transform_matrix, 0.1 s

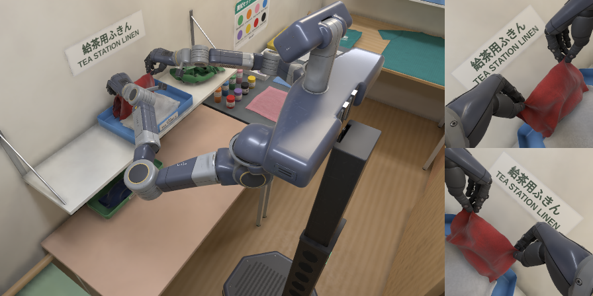R 732 -75 494, 57 14 -81, 75 29 59, 0, tips 12 38 124, 18 52 126, 4 53 126, -13 47 122, -28 49 110. L 732 83 492, 58 -14 -81, -75 29 -59, 0, tips 14 -39 124, 20 -52 126, 4 -51 126, -12 -47 122, -28 -49 109. Base. Camera -180 741 1279, 39 -57 -72, -82 -57 0
right matrix: -0.320 0.754 0.573 0.732 0.946 0.292 0.143 -0.075 -0.059 0.588 -0.807 0.494; gripper: 0.000; thumb: 0.012 0.038 0.124; index: 0.018 0.052 0.126; middle: 0.004 0.053 0.126; ring: -0.013 0.047 0.122; little: -0.028 0.049 0.110
left matrix: -0.314 -0.755 0.576 0.732 -0.948 0.289 -0.138 0.083 -0.062 -0.589 -0.806 0.492; gripper: 0.000; thumb: 0.014 -0.039 0.124; index: 0.020 -0.052 0.126; middle: 0.004 -0.051 0.126; ring: -0.012 -0.047 0.122; little: -0.028 -0.049 0.109
base: 0.000 0.000 0.000

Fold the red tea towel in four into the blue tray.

right matrix: -0.323 0.792 0.518 0.716 0.946 0.292 0.144 -0.075 -0.037 0.536 -0.843 0.486; thumb: 0.019 0.068 0.110; index: 0.020 0.035 0.119; middle: 0.005 0.044 0.121; little: -0.027 0.049 0.110
left matrix: -0.318 -0.794 0.518 0.717 -0.947 0.291 -0.134 0.084 -0.044 -0.533 -0.845 0.484; gripper: 0.001; thumb: 0.019 -0.068 0.111; index: 0.019 -0.033 0.118; middle: 0.005 -0.042 0.121
